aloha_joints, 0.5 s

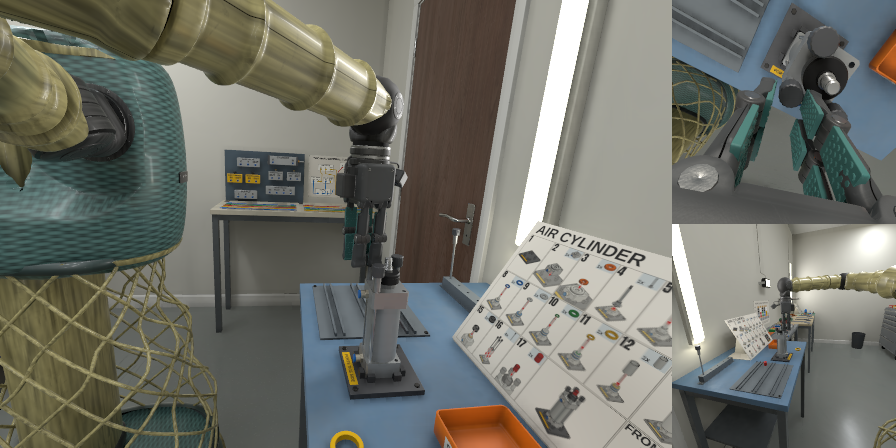R joints 118 72 62 122 97 86 35, 597 -384 217, 0 0 -100, 21 -98 0, 26. Torso joints 711. Base. Camera 471 -862 376, 16 96 -22, 99 -15 6
[2.064, 1.263, 1.090, 2.123, 1.689, 1.495, 0.612, 0.23, 0.711, 0.000, 0.000, 0.000]

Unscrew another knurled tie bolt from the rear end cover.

[2.070, 1.229, 1.078, 2.120, 1.703, 1.475, 1.624, 0.23, 0.712, 0.000, 0.000, 0.000]
